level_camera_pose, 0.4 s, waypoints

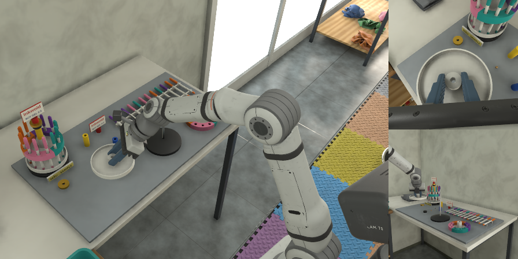R -195 890 756, -63 76 -14, -21 0 98, 27. Base. Camera 1033, 4 70 71, 100 -6 0
R451722439437576486479500598027 B500500500

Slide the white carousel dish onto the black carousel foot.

R472699466436577500499500600024
